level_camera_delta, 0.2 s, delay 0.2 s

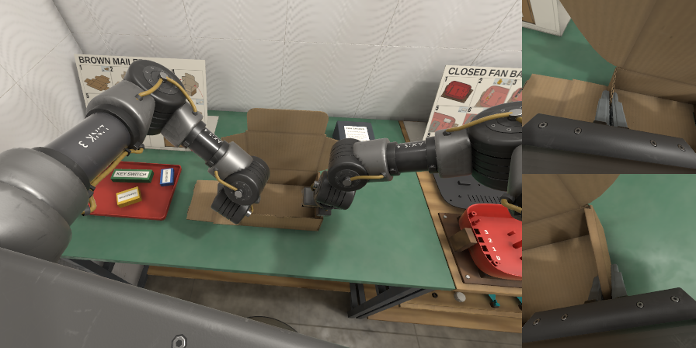R 167 663 374, 3 93 36, 100 0 -8, 9. L -49 641 427, 6 70 71, 100 0 -9, 3. Base. Head 14 54. Camera 693, 0 81 59, 100 0 0

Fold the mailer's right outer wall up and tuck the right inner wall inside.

R504511509509500499498 L500507502503500500502 B500500500 E500500
